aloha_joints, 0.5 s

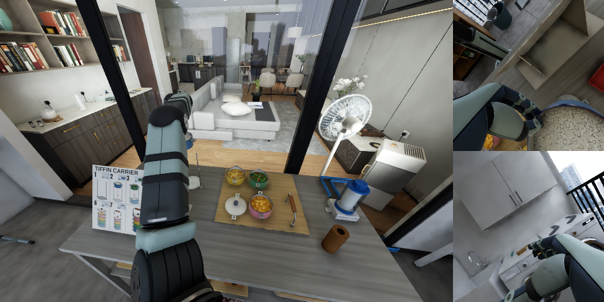R joints 33 134 77 122 -66 12 0, 302 -588 340, 98 20 -7, 21 -97 10, 81, tips 13 -10 103, 18 89 104, 3 90 105, -11 90 102. L joints 154 44 -48 51 45 -83 129, 260 712 319, 32 42 -85, 49 70 52, 1, tips 14 -31 104, 20 -45 105, 6 -44 105, -9 -36 47. Torso joints 748. Base. Head 56 34. Camera 102 74 700, 46 69 -56, 83 -56 0
[2.691, 0.775, -0.843, 0.889, 0.782, -1.445, 2.247, 0.01, 0.014, -0.031, 0.104, 0.020, -0.045, 0.105, 0.006, -0.044, 0.105, -0.009, -0.036, 0.047, 0.579, 2.337, 1.336, 2.135, -1.149, 0.216, -0.005, 1.00, 0.013, -0.010, 0.103, 0.018, 0.089, 0.104, 0.003, 0.090, 0.105, -0.011, 0.090, 0.102, 0.748, 0.000, 0.000, 0.000, 0.981, 0.597]

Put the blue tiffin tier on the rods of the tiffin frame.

[2.731, 0.764, -0.853, 0.941, 0.771, -1.415, 2.185, 0.00, 0.012, -0.041, 0.100, 0.019, -0.042, 0.104, 0.005, -0.037, 0.101, -0.009, -0.035, 0.048, 0.579, 2.336, 1.334, 2.134, -1.149, 0.215, -0.004, 1.00, 0.013, -0.010, 0.103, 0.018, 0.089, 0.104, 0.003, 0.090, 0.105, -0.011, 0.090, 0.102, 0.748, 0.000, 0.000, 0.000, 0.981, 0.598]
